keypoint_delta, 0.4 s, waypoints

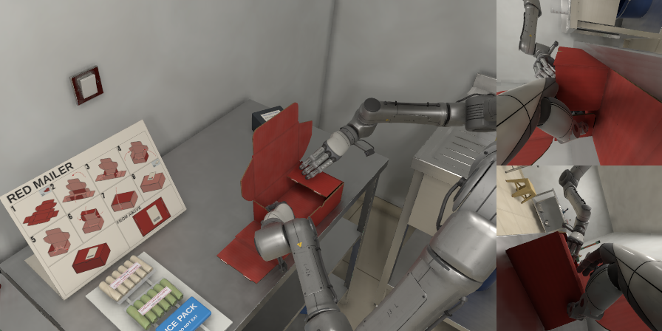R 200 922 1077, -72 68 -11, -32 -47 -82, 62, tips 13 16 134, 24 93 136, 7 95 135, -11 99 131. L 61 966 910, -44 65 62, -73 14 -67, 0, tips 17 -40 134, 24 -54 135, 7 -56 135, -11 -57 131. Base. Camera 1001, 0 64 77, 100 -1 0

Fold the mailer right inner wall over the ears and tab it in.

R500502499505508514494491485t498487499i501507499m500503500r500500500 L500504500495499499502498505t497488496i498507497m500502499r500505497 B500500500
